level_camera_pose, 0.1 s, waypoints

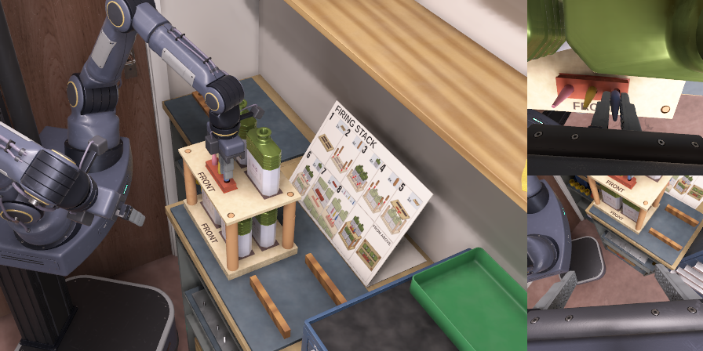R -275 861 847, 21 84 50, 93 0 -38, 110. L -77 1032 1152, 0 100 -1, 46 -1 -89, 13. Base. Camera 1300, 1 67 74, 100 -1 0
R431715462521584550593500462110 L481758538500600499546499411013 B500500500

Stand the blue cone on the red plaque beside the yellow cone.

L481761538501600500546499411010
